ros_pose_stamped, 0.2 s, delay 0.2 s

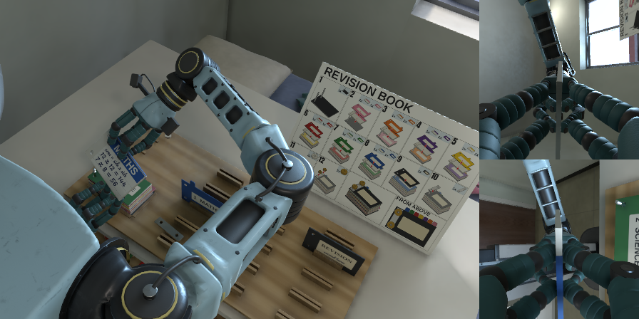R 369 59 208, -66 41 -63, 67 -4 -74, 0, tips 19 -7 129, 19 7 130, -19 8 130, -19 -7 131. L 299 42 144, 66 -42 63, 68 -4 -73, 17, tips 18 16 131, 19 -17 131, -19 -17 131, -19 16 131. Base. Camera -67 -373 897, 60 24 -77, 47 -88 9
right_pose: {position: {x: 0.3695, y: 0.0594, z: 0.2083}, orientation: {x: -0.706, y: -0.562, z: 0.147, w: 0.405}}
right_gripper: {position: 0.0000}
right_thumb: {thumb_x: 0.0185, thumb_y: -0.0072, thumb_z: 0.1293}
right_index: {index_x: 0.0186, index_y: 0.0072, index_z: 0.1299}
right_middle: {middle_x: -0.0186, middle_y: 0.0077, middle_z: 0.1304}
right_ring: {ring_x: -0.0186, ring_y: -0.0067, ring_z: 0.1306}
left_pose: {position: {x: 0.2987, y: 0.0421, z: 0.1442}, orientation: {x: -0.141, y: 0.408, z: -0.706, w: 0.561}}
left_gripper: {position: 0.0168}
left_thumb: {thumb_x: 0.0184, thumb_y: 0.0164, thumb_z: 0.1310}
left_index: {index_x: 0.0186, index_y: -0.0166, index_z: 0.1306}
left_middle: {middle_x: -0.0186, middle_y: -0.0165, middle_z: 0.1310}
left_ring: {ring_x: -0.0186, ring_y: 0.0165, ring_z: 0.1307}
base: {forward: 0.0000, left: 0.0000, turn_left: 0.000}

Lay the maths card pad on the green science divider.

right_pose: {position: {x: 0.3694, y: 0.0594, z: 0.2084}, orientation: {x: -0.706, y: -0.562, z: 0.148, w: 0.405}}
right_thumb: {thumb_x: 0.0185, thumb_y: 0.0134, thumb_z: 0.1176}
right_index: {index_x: 0.0186, index_y: -0.0248, index_z: 0.1079}
right_middle: {middle_x: -0.0186, middle_y: -0.0257, middle_z: 0.1058}
right_ring: {ring_x: -0.0186, ring_y: 0.0270, ring_z: 0.1060}
left_pose: {position: {x: 0.3067, y: 0.0374, z: 0.1526}, orientation: {x: -0.138, y: 0.411, z: -0.707, w: 0.559}}
left_index: {index_x: 0.0186, index_y: -0.0166, index_z: 0.1305}
left_middle: {middle_x: -0.0186, middle_y: -0.0166, middle_z: 0.1309}
base: {forward: -0.0001, left: 0.0000, turn_left: 0.000}
